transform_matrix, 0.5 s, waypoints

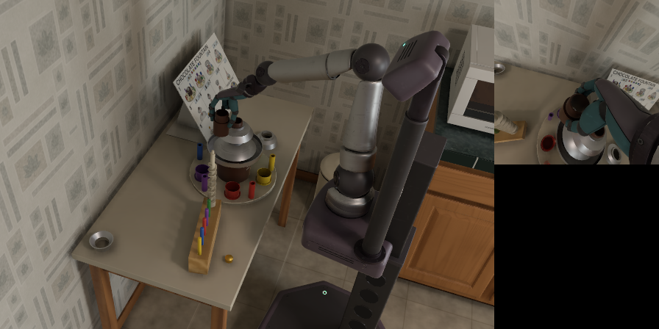R 536 -55 314, 3 26 -96, 99 -11 1, 46, tips 15 16 124, 24 77 125, 6 77 125, -10 43 56, -22 42 50. Base. Camera -116 1192 1398, 30 -68 -67, -89 -46 7
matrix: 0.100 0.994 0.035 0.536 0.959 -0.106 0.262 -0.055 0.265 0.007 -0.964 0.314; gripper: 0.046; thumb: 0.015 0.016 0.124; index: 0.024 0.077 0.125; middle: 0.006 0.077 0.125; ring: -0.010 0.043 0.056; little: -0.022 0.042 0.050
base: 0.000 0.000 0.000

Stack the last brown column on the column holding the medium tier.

matrix: 0.168 0.984 0.053 0.526 0.950 -0.176 0.259 -0.149 0.265 0.007 -0.964 0.323; gripper: 0.032; thumb: 0.016 0.036 0.120; index: 0.023 0.065 0.124; middle: 0.006 0.066 0.122; little: -0.021 0.042 0.051
